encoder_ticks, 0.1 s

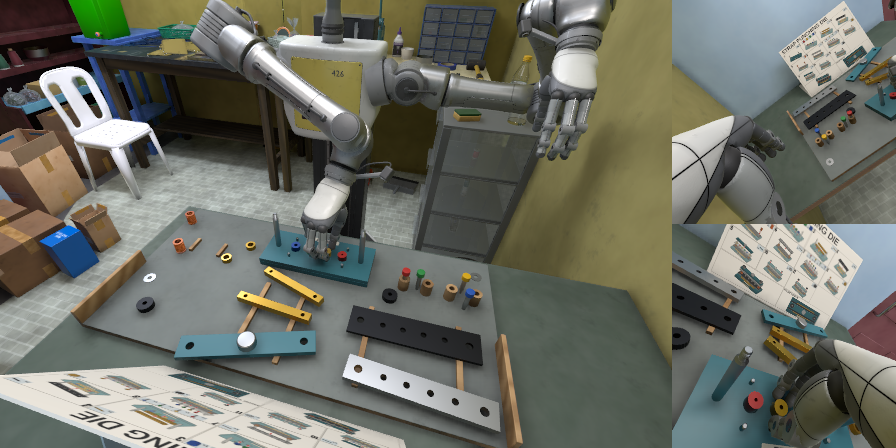R joints 115 11 -104 73 -96 73 -73, 609 154 47, 0 0 -100, 94 -33 0, 19, tips 16 33 134, 26 68 135, 6 69 136, -12 46 61. L joints -3 85 48 126 92 -98 32, 429 521 275, 0 0 -100, -100 0 0, 104, tips 9 10 133, 25 -112 135, 7 -113 135, -11 -113 131. Torso joints 619. Base. Camera 1085 298 517, -75 -20 -63, -27 96 2
3353,2168,869,2874,956,2876,1217,19,16,33,134,26,68,135,6,69,136,-12,46,61,2012,3014,2591,3479,3091,932,2408,104,9,10,133,25,-112,135,7,-113,135,-11,-113,131,619,0,0,2048

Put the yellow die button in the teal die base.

3353,2168,869,2874,956,2876,1217,29,15,28,134,26,73,135,7,73,136,-11,44,68,2012,3014,2591,3479,3091,932,2408,104,9,10,133,25,-112,135,7,-113,135,-11,-113,131,619,0,0,2048
